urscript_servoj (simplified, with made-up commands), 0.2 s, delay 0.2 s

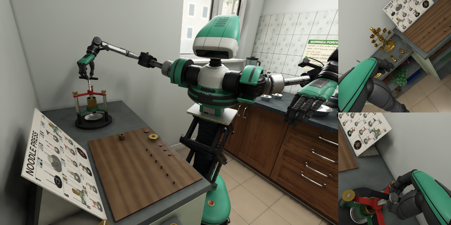R joints 30 100 -6 65 114 -78 -36, 425 -646 309, 1 0 -100, 98 18 1, 18, tips 14 31 124, 24 63 125, 6 64 125, -10 43 56, -22 42 51. L joints 79 123 -48 121 128 -72 -25, 322 412 321, 1 0 -100, -87 50 -1, 96, tips 15 12 123, 21 -106 124, 4 -106 125, -13 -107 122, -28 -104 102. Torso joints 231. Base. Camera 1003 339 539, -77 -51 -39, -57 82 5
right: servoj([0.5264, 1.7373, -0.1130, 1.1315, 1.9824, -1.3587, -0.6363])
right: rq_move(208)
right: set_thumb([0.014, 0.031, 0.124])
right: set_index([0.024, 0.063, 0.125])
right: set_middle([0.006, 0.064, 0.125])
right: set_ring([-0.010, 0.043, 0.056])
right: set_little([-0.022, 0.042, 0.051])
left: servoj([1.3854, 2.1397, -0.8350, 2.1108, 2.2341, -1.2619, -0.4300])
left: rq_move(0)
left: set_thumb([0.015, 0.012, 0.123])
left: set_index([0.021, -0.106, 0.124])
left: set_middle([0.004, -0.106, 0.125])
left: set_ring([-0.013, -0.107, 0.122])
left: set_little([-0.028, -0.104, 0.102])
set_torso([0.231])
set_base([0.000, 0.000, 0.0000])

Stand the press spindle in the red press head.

right: servoj([0.6886, 1.9664, -0.4746, 1.4412, 1.8327, -1.0703, 0.0955])
right: rq_move(248)
right: set_thumb([0.016, 0.050, 0.117])
right: set_index([0.022, 0.053, 0.121])
right: set_middle([0.005, 0.055, 0.121])
left: servoj([1.3864, 2.1403, -0.8329, 2.1110, 2.2350, -1.2634, -0.4294])
